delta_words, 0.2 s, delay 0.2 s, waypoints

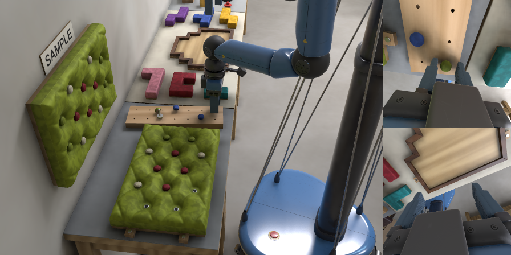R 67 668 1594, 0 100 0, 40 0 92, 94. L 53 844 1164, 0 100 0, 15 0 99, 36. Base. Camera 886, -2 63 78, 100 3 0

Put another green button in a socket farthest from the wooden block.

R right 0 L up 1 tipaway 0 close 36 B500500500
